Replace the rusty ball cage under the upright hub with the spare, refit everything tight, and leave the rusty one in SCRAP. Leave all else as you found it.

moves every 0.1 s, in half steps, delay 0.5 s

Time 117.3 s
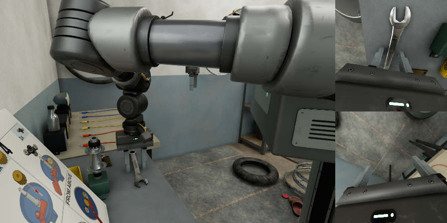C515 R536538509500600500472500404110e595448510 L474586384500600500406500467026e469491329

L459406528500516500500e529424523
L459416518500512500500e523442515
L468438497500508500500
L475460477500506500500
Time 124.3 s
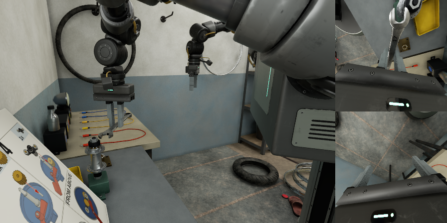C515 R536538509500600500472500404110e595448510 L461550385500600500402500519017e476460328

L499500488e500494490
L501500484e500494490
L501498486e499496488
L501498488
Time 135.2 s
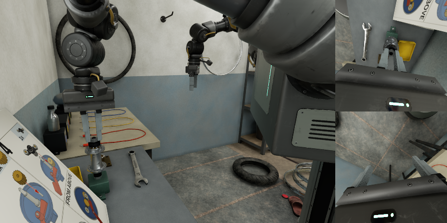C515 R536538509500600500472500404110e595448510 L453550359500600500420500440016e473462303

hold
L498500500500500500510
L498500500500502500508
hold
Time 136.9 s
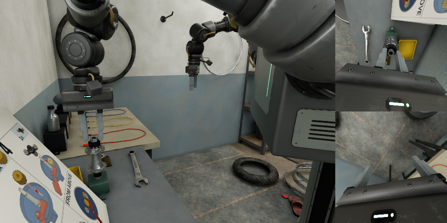C515 R536538509500600500472500404110e595448510 L453550359500600500400500490024e474459305

L500500498500622500500e502496500
L500500500500622500500e498504498
L500500500500620500500
L500500500500622500500e500500498
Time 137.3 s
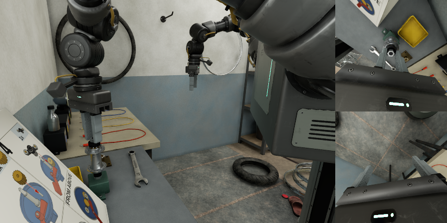C515 R536538509500600500472500404110e595448510 L453550359500600500430500572024e476455306

L500500500500622500500
L500500500500622500500e498504496
L500498500500622500500
L500500500500620500500e498502496
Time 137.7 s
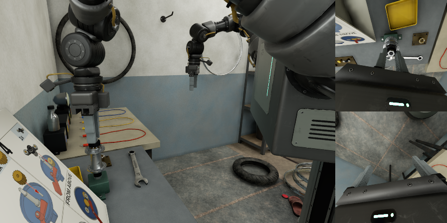C515 R536538509500600500472500404110e595448510 L453550359500600500512500599024e476455307

L500500500500620500500
L500500500500622500500e498504496
L500500500500620500500
L500500498500608500500
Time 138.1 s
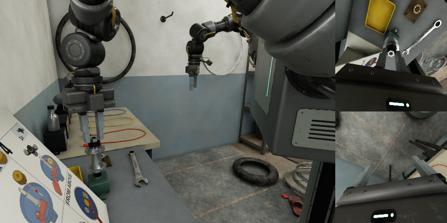C515 R536538509500600500472500404110e595448510 L453550359500600500585500552024e476454307

L500500498500590500490e498504496
L500498500500552500500
L500500500500518498500
hold
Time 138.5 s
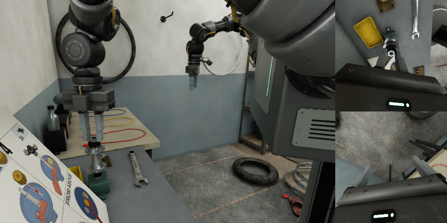C515 R536538509500600500472500404110e595448510 L453550359499600500594501467024e476455307

L500500500500500500500
L500500500500500500497
hold
hold
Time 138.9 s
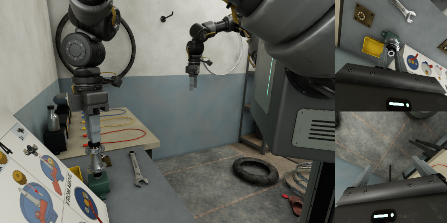C515 R536538509500600500472500404110e595448510 L453550359500600500565500424017e476455306

L500500500500450500500
L500500500500400500500
L500500500500380500500
L500500500500378500500
L500500500500378500500
L500500500500378500500
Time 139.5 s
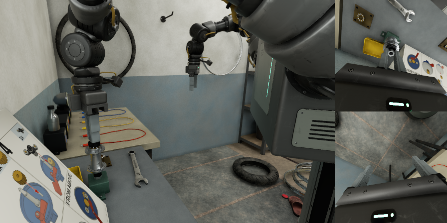C515 R536538509500600500472500404110e595448510 L453550359500600500567500426017e476456306

L500498500500380500500e496508498
L500498500500378500500e502496502
L500498500500378500500
L500498500500378500500e500498502
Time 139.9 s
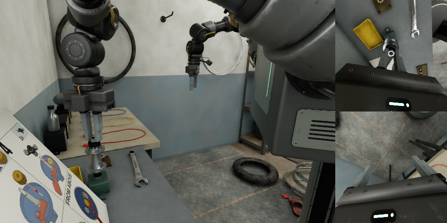C515 R536538509500600500472500404110e595448510 L453550359500600500600500504017e473461304

L500498500500380500500e500498502
L500498500500380500500e500500502
L500498500500378500500e502496502
L500498500500378500500
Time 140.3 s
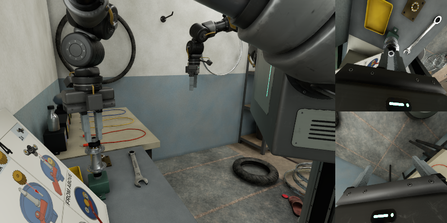C515 R536538509500600500472500404110e595449510 L453550359500600500560500580017e473463303

L500498500500376500500e502496504
L500498500500378500500
L500498500500378500500e500500502
L500498500500380498500e502494502
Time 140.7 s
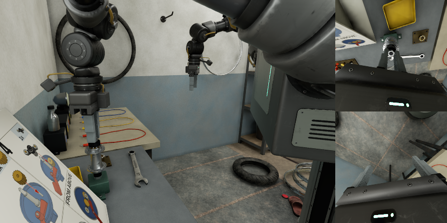C515 R536538509500600500472500404110e595448510 L453550359500600500476499597016e473462303

L500498500500378500500
L500498500500378500500e502496502
L500498500500378500500e502496500
L500498500500380500500
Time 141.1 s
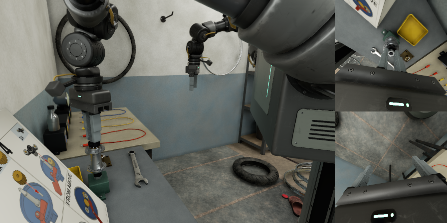C515 R536538509500600500472500404110e595448510 L453550359499600500409499541016e473463303

L500498500500390500500e498506498
L500498500500410500500e504492502
L500498500500446500500
hold
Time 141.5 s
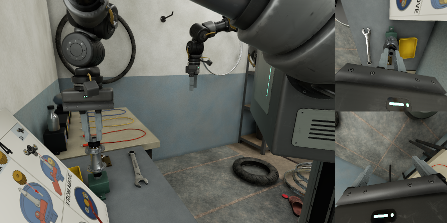C515 R536538509500600500472500404110e595448510 L453550359500600500410500456016e473462303

hold
hold
L500498500500500500507
hold
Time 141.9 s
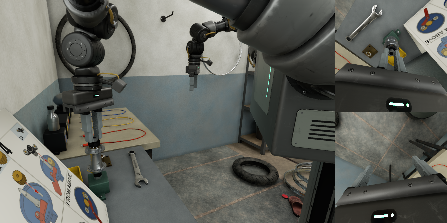C515 R536538509500600500472500404110e595448510 L453550359500600500462500407016e473462303

hold
hold
L500500500500528500500
L500502500500574500500e506484504
L500500500500608500500
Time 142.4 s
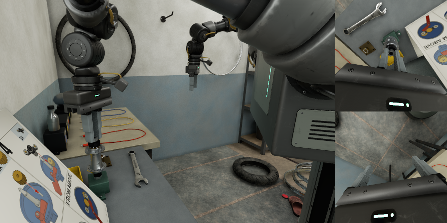C515 R536538509500600500472500404110e595448510 L453550359500600500466500406016e473462303

L500498500500620500500
L500500500500622500500e510480506
L500500500500620500500
L500500498500622500500e512476508
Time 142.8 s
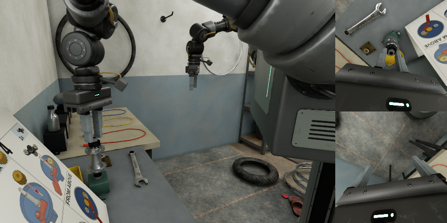C515 R536538509500600500472500404110e595448510 L453550359500600500452500412023e473461304

L500500500500620500500
L500498500500622500500e504494500
L500500500500620500500
L500500498502622500500e498502496
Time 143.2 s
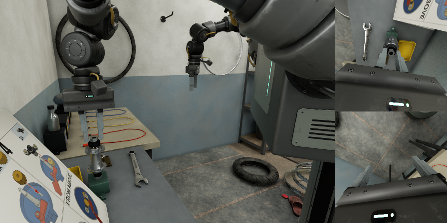C515 R536538509500600500472500404110e595448510 L453550359500600500402500480023e475457306

L500500498502622500500
L500500500500622500500e500502498
L500500500500622502500
L500498502500622500500e498504498
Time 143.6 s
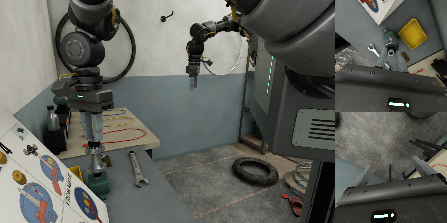C515 R536538509500600500472500404110e595448510 L453550359500600500423500564023e476455307

L500498500500624500500
L500500498500622500500e500500500
L500500498500622500500
L500500500500620500500e502496500
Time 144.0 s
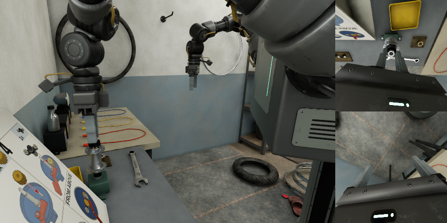C515 R536538509500600500472500404110e595449510 L453550359500600500501500600023e477454306

L500500500500622500500e498504496
L502500500500622500500
L500500500502624500500e498504496
L500498500500614500500
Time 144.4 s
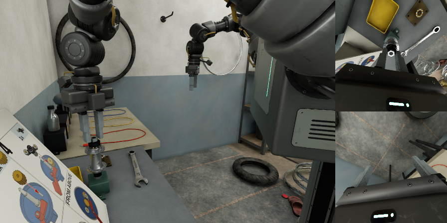C515 R536538509500600500472500404110e595448510 L453550359500600500579500562023e477454307

L500500500500600500500e498502500
L500500500500572500490e496506496
L500502500500534500500
hold
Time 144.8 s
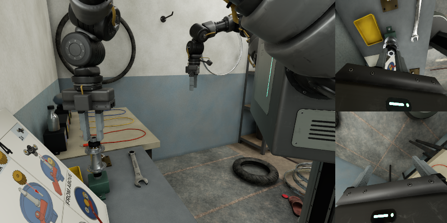C515 R536538509500600500472500404110e595448510 L453550359500600500597500477023e477454306

hold
hold
hold
L498500500500450500500
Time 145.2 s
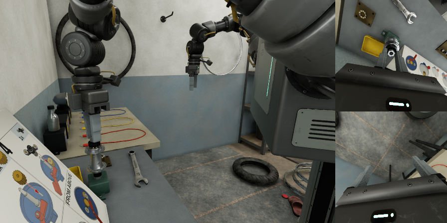C515 R536538509500600500472500404110e595448510 L453550359500600500565500424017e476455306

L498500500500400500500
L500500500500380500500
L500500500500378500500
L500500500500380500500
L500500500500380500500
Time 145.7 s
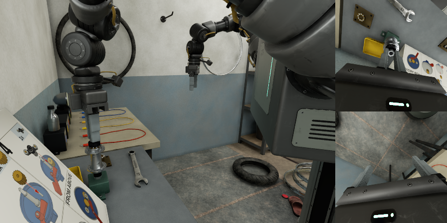C515 R536538509500600500472500404110e595448510 L453550359500600500567500426016e476456306

L500500500500378500500e494514494
L500500500500378500500e502496500
L500500500500378500500
L500500500500378500500e502496500
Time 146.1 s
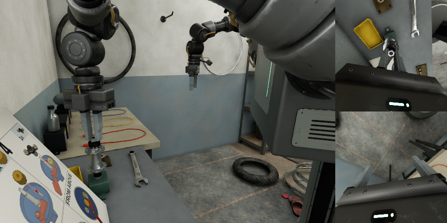C515 R536538509500600500472500404110e595448510 L453550359500600500600500503016e473461304

L500500500500378500500
L500500500500378500500e500500500
L500500500500378500500e502494500
L500500500500378500500
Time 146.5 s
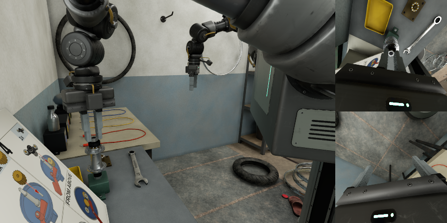C515 R536538509500600500472500404110e595448510 L453550359500600500560500580016e473462303

L500500500500378500500e500500502
L500500500500376500500e502496502
L500500500500376500500e502496502
L500500500500378500500e500498502
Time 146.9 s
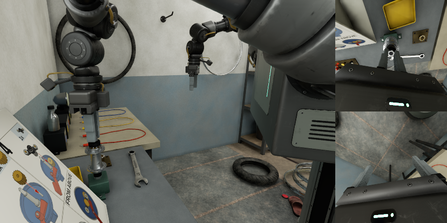C515 R536538509500600500472500404110e595448510 L453550359500600500476500597016e473462303

L500500502500380500500
L500500502500378500500e500500502
L500500502500378500500e502498502
L500500500500380500500
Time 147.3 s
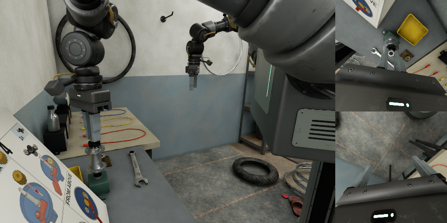C515 R536538509500600500472500404110e595448510 L453550359500600500409500541016e473462303

L500500500500392500500e494514496
L500500500500410500500e502496502
L498500500500446500500
L498500500500480500500
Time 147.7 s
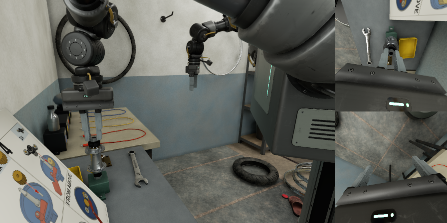C515 R536538509500600500472500404110e595448510 L453549359500600500411500455016e473462304

hold
hold
L498500500500502500507
hold
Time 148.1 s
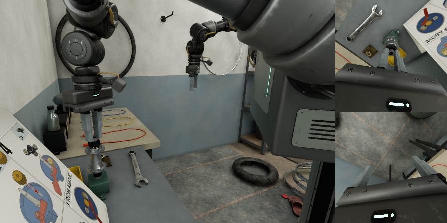C515 R536538509500600500472500404110e595448510 L453549359500600500462500407016e473462303

hold
hold
L500500500500508500500
L502498500500550500500e506486502
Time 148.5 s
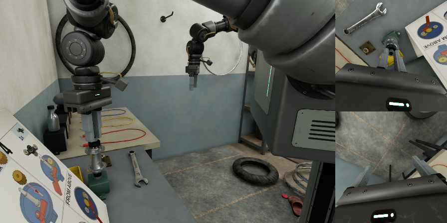C515 R536538509500600500472500404110e595448510 L453549359500600500466500406016e473462303

L502498500500594500500
L500498500500618500500e510476506
L500502500500622500500
L500500500500622500500e512476506
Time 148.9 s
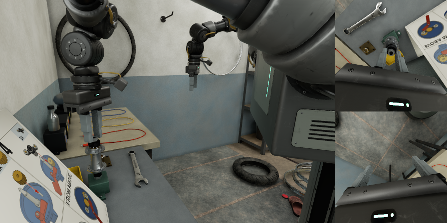C515 R536538509500600500472500404110e595448510 L453550359500600500464500407023e473462303

L500500498500622500500
L500498500500620500500
L500500500500620500500
L500500500502622500500e504494500
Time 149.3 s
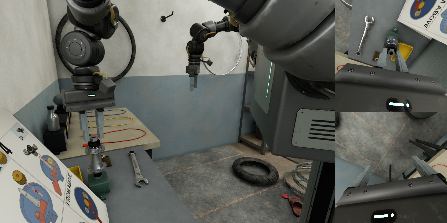C515 R536538509500600500472500404110e595448510 L453549359500600500409500459023e474458305

L500500498502622500500e498502496
L500500500500622500500
L500500500500622502500e498502500
L500498500500622500500
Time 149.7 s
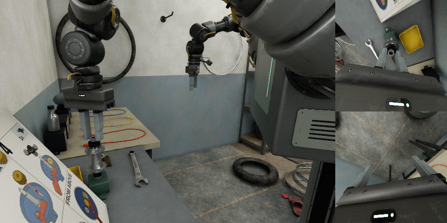C515 R536538509500600500472500404110e595448510 L453549359500600500410500545023e477454307

L500500500500622500500e500500498
L500500500500622500500e498504498
L500500500500622500500
L500500498500622500500e500500498
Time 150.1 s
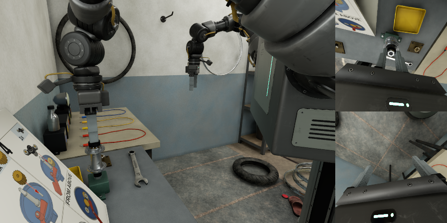C515 R536538509500600500472500404110e595448510 L453549359500600500479500598023e477454307

L500498500500622500500
L500500500500620500500e498504496
L500500500502622500500
L500500498500620500500e498502496
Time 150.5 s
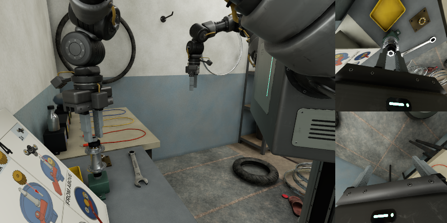C515 R536538509500600500472500404110e595448510 L453550359500600500563500578023e477454307

L500498498500618500500
L500500500500608500500e500500500
L500500500500590500490e498506498
L500500500500554500500
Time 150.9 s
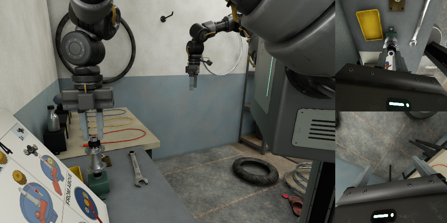C515 R536538509500600500472500404110e595448510 L453550359500600500600500499023e476454306

L500500500
hold
hold
hold
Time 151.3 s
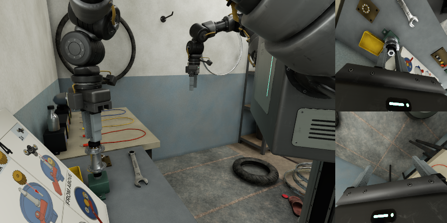C515 R536538509500600500472500404110e595448510 L453549359500600500570500429022e476454306

L500500500500450500500
L500500500500400500500
L500500500500380500500
L500500500500380500500
L500500500500378500500
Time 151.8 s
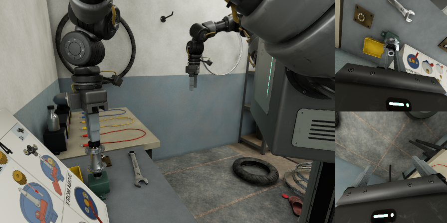C515 R536538509500600500472500404110e595448510 L453549359500600500564500423016e476455306

L500500500500378500500
L500500500500378500500e494514496
L500500500500378500500e500500500
L500500500500378500500
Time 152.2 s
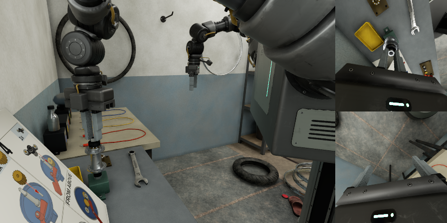C515 R536538509500600500472500404110e595448510 L453549359500600500600500492016e474459304

L500500500500380500500e500498500
L500500500500378500500e502494500
L500500500500378500500e502496502
L500500500500378500500e502496502
